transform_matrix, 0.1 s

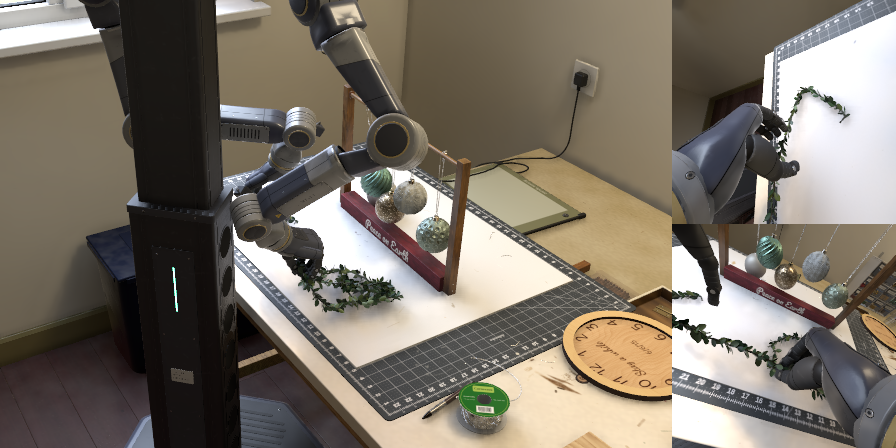R 24 -185 123, 25 10 -96, 64 -76 9, 0, tips 14 40 125, 17 49 125, 4 46 124, -12 47 122, -27 49 109. L 174 -88 155, -6 -16 -99, -31 -94 17, 50, tips 15 -14 125, 21 -79 125, 4 -79 125, -12 -80 122, -28 -82 109. Camera -1387 -538 1088, 84 17 -51, 21 -98 3
right matrix: 0.725 0.641 0.253 0.024 0.638 -0.763 0.103 -0.185 0.259 0.087 -0.962 0.123; gripper: 0.000; thumb: 0.014 0.040 0.125; index: 0.017 0.049 0.125; middle: 0.004 0.046 0.124; ring: -0.012 0.047 0.122; little: -0.027 0.049 0.109
left matrix: 0.950 -0.306 -0.062 0.174 -0.312 -0.936 -0.161 -0.088 -0.009 0.172 -0.985 0.155; gripper: 0.050; thumb: 0.015 -0.014 0.125; index: 0.021 -0.079 0.125; middle: 0.004 -0.079 0.125; ring: -0.012 -0.080 0.122; little: -0.028 -0.082 0.109

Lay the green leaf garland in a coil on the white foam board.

right thumb: 0.018 0.063 0.116; index: 0.019 0.036 0.120; middle: 0.004 0.042 0.122; little: -0.028 0.049 0.109
left matrix: 0.979 -0.174 -0.103 0.164 -0.185 -0.978 -0.099 -0.078 -0.083 0.116 -0.990 0.151; gripper: 0.051; thumb: 0.015 -0.014 0.124; index: 0.021 -0.080 0.125; middle: 0.004 -0.080 0.125
